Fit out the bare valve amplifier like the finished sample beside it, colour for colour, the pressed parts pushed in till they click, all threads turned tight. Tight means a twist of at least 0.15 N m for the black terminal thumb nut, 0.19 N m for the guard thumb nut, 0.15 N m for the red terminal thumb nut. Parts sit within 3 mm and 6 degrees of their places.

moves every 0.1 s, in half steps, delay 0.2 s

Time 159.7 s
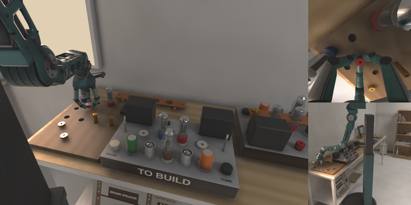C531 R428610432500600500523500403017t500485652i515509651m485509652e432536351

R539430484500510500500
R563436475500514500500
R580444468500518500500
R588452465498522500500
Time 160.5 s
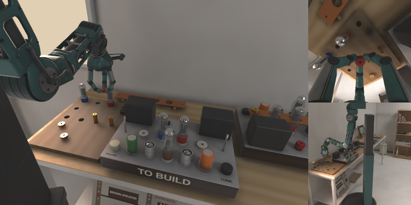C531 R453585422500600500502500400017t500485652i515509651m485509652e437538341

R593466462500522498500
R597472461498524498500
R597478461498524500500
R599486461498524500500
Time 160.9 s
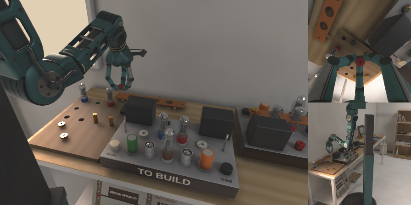C531 R473577413500600501484501401017t500485652i515509651m485509652e440538339

R600494459498524498500
R598502459500524498500
R598508459500524498500
R596516458500524500500
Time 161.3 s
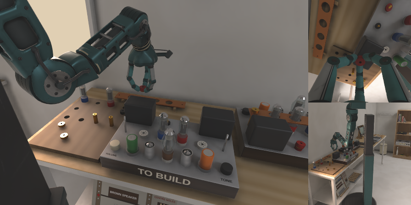C531 R494575404500600500466500406017t500485652i515509651m485509652e446537340

R593526460498524500500
R589538461498522498500
R583546464500520498500
R570548469500518498500
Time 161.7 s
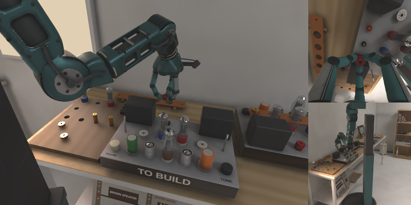C531 R515579395499600500450499413017t500485652i515509651m485509652e454536340

R555548474500514498500
R535544483500510498500
R520540491500506498500
R511530498
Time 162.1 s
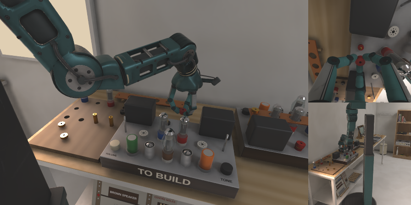C531 R529590388499600500440500420017t500485652i515509651m485509652e461533340

R502518500i480489488m521488486
R498508500
hold
R500500500
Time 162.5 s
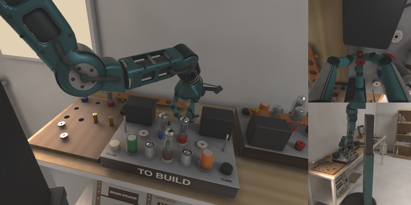C531 R530595387500600500439500421017t500485652i515509651m485509652e463533341

hold
hold
R500504500
R502510502
R502512502
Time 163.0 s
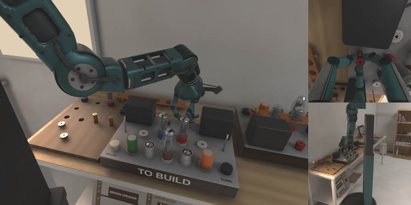C531 R530596387500600500439500421017t500485652i515509651m485509652e462533341

R500510500
R500508500
R500508500
R500508500
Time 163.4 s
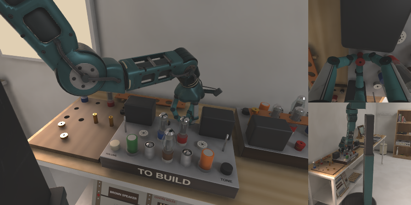C531 R531598388500600500439500421017t500485652i515509651m485509652e463533341

R500508500
hold
hold
hold
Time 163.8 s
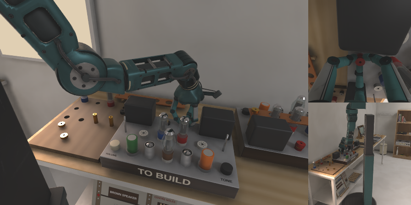C531 R531600388500600500439500421017t500485652i515509651m485509652e463533341

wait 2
Rt500507497i489495495m511494494
Rt500499500i499500500m501500500
Ri501500500m499500500
Rt500499500i501501500m499501500
Rt500498500i502501500m499501500
Rt500498500i502501500m498501500
Rt500497499i503502499m498501499
Ri501501499
Rt500497500i501501500m499501500
Rt500497501
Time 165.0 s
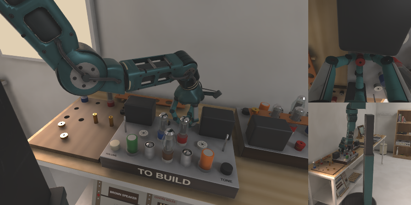C531 R531600388500600500439500421024t500481652i518511652m481511652e463533341

R505502497i501501501
R516502488
R518502499
R515502523m501499500
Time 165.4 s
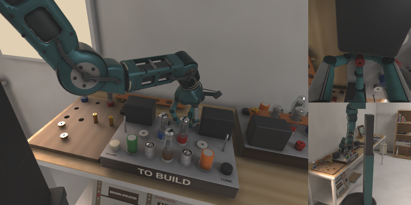C531 R531600387500600500439500421029t500477652i520511652m480512652e463532341

R505500531
R493498521m505497498
R473502504m503498499
R459502489m501500500
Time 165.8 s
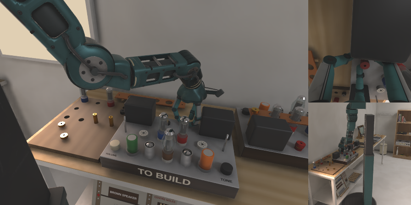C531 R533600391500600500439500421030t500477652i520512652m478512653e467530343

R454500481
R463502480
R489500480i495497499
R518502475t500499500i498499500
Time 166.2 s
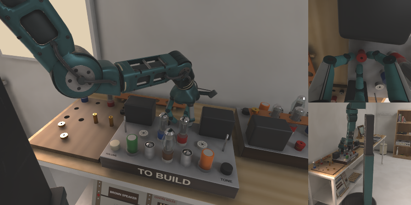C531 R526600388500600500439500421031t500477652i523513653m480512653e460534341

R535502473
R541502470i501500500
R531502483t500505499
R519498509t500505499
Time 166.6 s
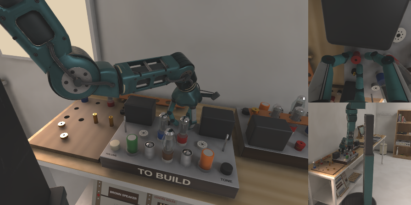C531 R530600385500600500439501421033t500472654i520511653m480512653e460534339

R509496534t500501500
R505498547
R503498547
R496500528m505497498
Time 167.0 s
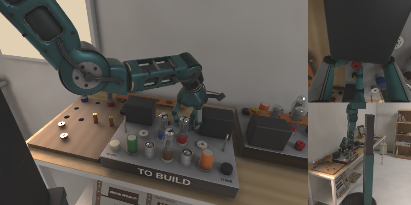C531 R533600386500600500439500421033t500477652i520512653m476514654e465532341

R477502502
R460500486m501500500
R455500479
R463502480i496498499
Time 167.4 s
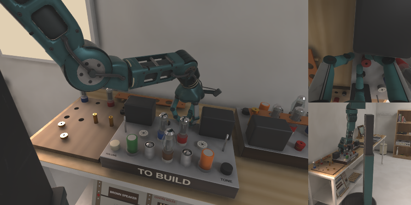C531 R531600391501600500439501421031t500477653i523513653m480511652e465531343

R491500482i496498499
R518502477
R537500473
R541500470
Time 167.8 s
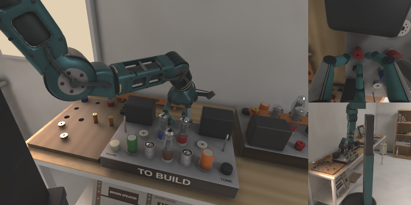C531 R525600387500600501439501421031t500476653i521512653m480512653e459535339

R531502483t500505499
R519500509t500504499
R509498534t500501500
R504498549
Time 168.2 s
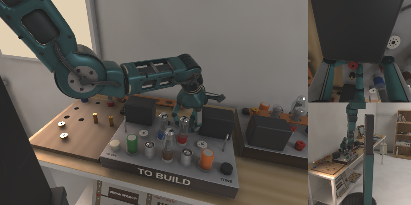C531 R533600383500600500439500421030t500476653i520512653m480512653e463533339

R503498547m503498499
R496500528m505497498
R477502502
R460498486m500500499
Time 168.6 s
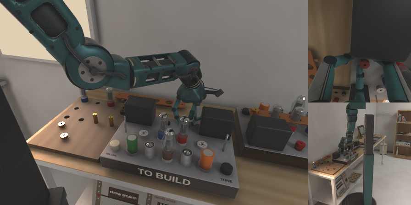C531 R533600391500600500439500421031t500477653i520512653m479512653e467530343

R453500478
R461502480m499500500
R491500480
R520500477
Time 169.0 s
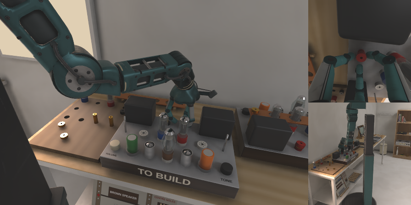C531 R526600388500600500439500421031t500477653i522513653m480512652e460534341

R537502473
R541502470t500502499
R531502483t500505498
R519498509t500504498
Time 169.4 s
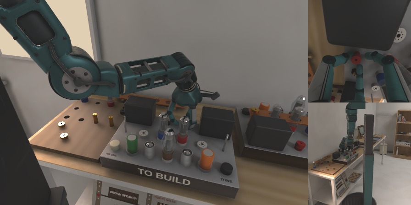C531 R530600385500600500439501421033t500473654i520512653m479512652e460534339

R509496534t500501499
R505498547
R503498547t500499501
R496500528m505497499
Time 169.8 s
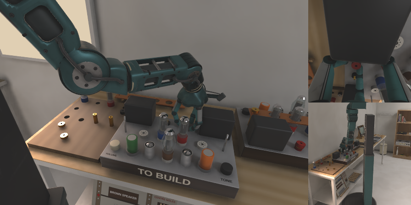C531 R533600386500600500439500421033t500477652i520512653m476514653e465532341

R477502504
R460500486m501499500
R455500479
R461502480
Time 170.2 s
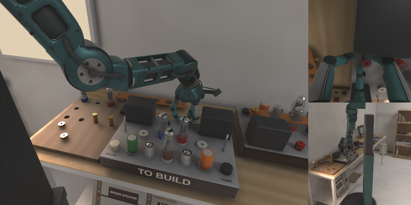C531 R531600391501600500439501421032t500476653i522513653m480512652e465531343

R489500480
R518502475
R537500473
R541502470t500503499
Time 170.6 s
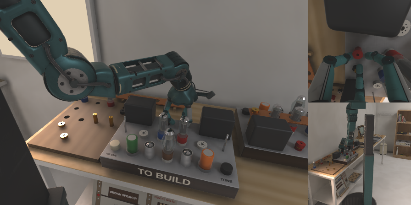C531 R525600387500600501439501421031t500475653i520512653m480511652e459535339

R531502485t500505498
R519498509t500504498
R509496534t500501499
R504498549
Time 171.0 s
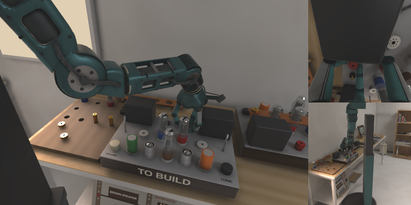C531 R533600383500600500439500421030t500476653i520512653m480512653e463533339

R503498547
R496500526t500499501m505497498
R477502502
R460500486m501500500
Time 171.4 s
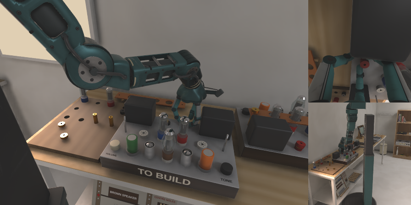C531 R533600391500600500439500421030t500477652i520512653m479512653e467530343

R455500479
R463500480
R489500482
R518502477
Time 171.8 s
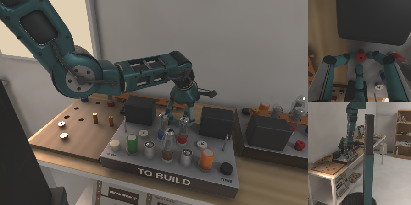C531 R526600388500600500439501421031t500476653i522513653m480512653e460534340

R533502485
R530502501t500503499
R515502510
R503498509t500502499
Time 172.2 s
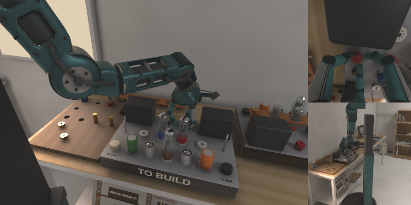C531 R529600386500600500439500421032t500474654i520512653m480512653e460534339

hold
hold
hold
Rt500499500
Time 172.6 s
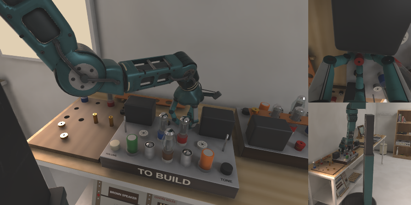C531 R530600387500600500439500421030t500477652i520512653m480512653e463533341

hold
hold
hold
hold
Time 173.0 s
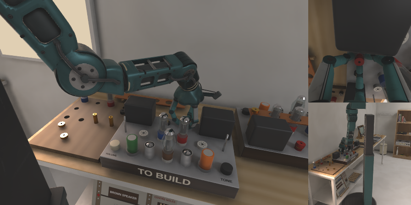C531 R530600387500600500439500421030t500476652i520512653m480512653e463533341

hold
R513500494
R523500494
R520498513
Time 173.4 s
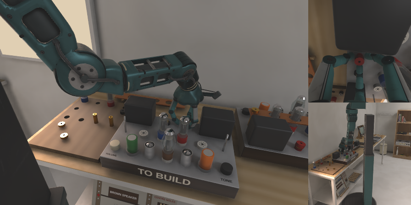C531 R530600387500600500439500421030t500476652i520512653m480512653e463533341

R511498532
R499500530m505497498
R484500514m505497498
R466500495m502499499
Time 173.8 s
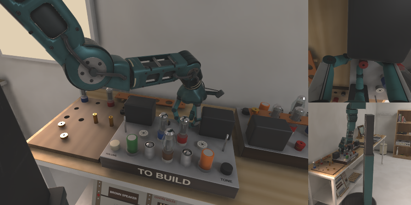C531 R533600390500600500439500421032t500476652i520512653m478513653e466531343

R456500483m499500500
R457502479
R473500480i495497498
R503500478
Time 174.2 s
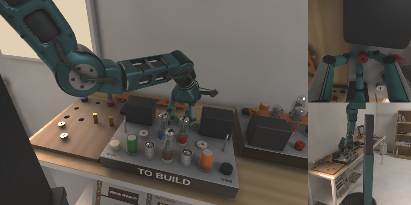C531 R527600389500600500439500421033t500476652i524514654m480511652e461533341

R528502474i499500500
R541502472t500501500
R539502474t500505499
R525500496t500506499
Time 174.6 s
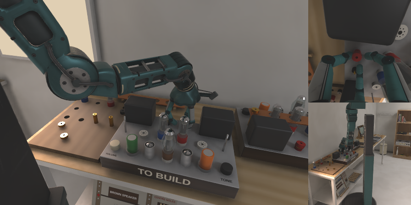C531 R529600385501600501439501421033t500472653i520511652m479512652e460534339

R513498522t500502499
R506498541
R504498551t500499500m502499500
R500500536
